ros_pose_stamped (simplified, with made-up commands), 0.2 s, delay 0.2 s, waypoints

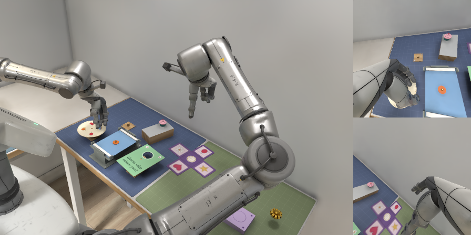R 664 -117 1091, 0 0 -100, 100 0 0, 104, tips 9 -10 133, 26 112 135, 7 113 135, -11 44 71. L 556 246 915, -29 -32 -90, -85 -34 39, 31, tips 15 -27 134, 25 -75 135, 7 -73 135, -11 -44 71. Base. Camera -104 -460 1614, 72 40 -57, 52 -85 7
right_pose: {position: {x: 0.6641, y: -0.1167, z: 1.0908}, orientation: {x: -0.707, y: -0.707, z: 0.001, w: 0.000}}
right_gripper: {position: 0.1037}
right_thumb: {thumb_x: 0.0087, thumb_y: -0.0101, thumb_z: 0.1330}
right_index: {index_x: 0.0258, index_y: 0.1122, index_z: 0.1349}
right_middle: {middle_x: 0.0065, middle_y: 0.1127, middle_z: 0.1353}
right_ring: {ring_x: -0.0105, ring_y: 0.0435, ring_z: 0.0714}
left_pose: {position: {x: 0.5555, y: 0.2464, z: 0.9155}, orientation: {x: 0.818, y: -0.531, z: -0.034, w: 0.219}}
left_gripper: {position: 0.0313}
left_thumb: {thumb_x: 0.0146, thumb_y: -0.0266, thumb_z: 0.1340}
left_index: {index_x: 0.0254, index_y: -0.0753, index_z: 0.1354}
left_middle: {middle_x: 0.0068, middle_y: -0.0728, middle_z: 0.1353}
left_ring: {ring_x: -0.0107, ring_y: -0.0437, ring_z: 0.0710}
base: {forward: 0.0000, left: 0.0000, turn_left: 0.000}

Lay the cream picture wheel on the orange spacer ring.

right_pose: {position: {x: 0.6641, y: -0.1176, z: 1.0907}, orientation: {x: -0.707, y: -0.707, z: 0.001, w: 0.000}}
right_thumb: {thumb_x: 0.0088, thumb_y: -0.0099, thumb_z: 0.1331}
right_index: {index_x: 0.0259, index_y: 0.1122, index_z: 0.1349}
right_ring: {ring_x: -0.0103, ring_y: 0.0435, ring_z: 0.0716}
left_pose: {position: {x: 0.5576, y: 0.2633, z: 0.9151}, orientation: {x: 0.841, y: -0.473, z: -0.043, w: 0.258}}
left_gripper: {position: 0.0180}
left_thumb: {thumb_x: 0.0152, thumb_y: -0.0328, thumb_z: 0.1340}
left_index: {index_x: 0.0253, index_y: -0.0677, index_z: 0.1354}
left_middle: {middle_x: 0.0068, middle_y: -0.0686, middle_z: 0.1352}
left_ring: {ring_x: -0.0107, ring_y: -0.0437, ring_z: 0.0711}
base: {forward: 0.0006, left: 0.0000, turn_left: 0.000}
